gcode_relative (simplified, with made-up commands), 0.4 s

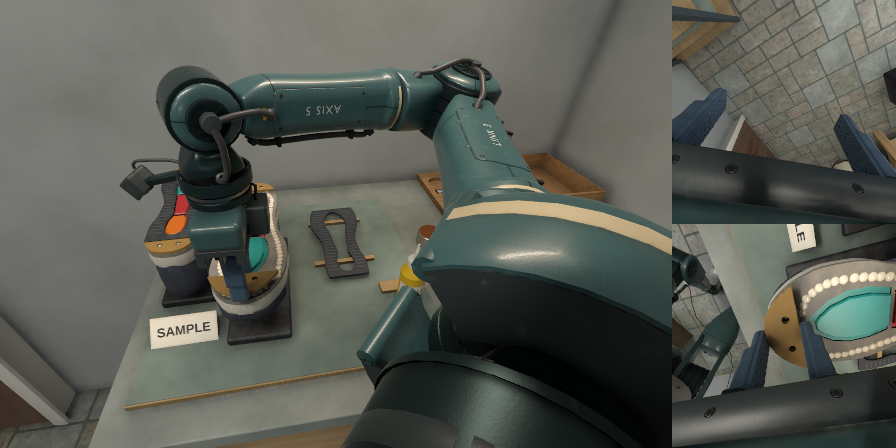R 336 -241 169, 0 1 -100, 67 -74 -1, 33. L 451 283 292, 0 0 -100, 0 100 0, 110. Base. Head -56 37. Camera 78 -72 471, 45 -66 -60, -83 -56 0

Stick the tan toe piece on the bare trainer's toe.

T1 G91 G1 X0.0 Y-0.4 Z-6.8 A0.0 B0.0 C0.0 S28.9
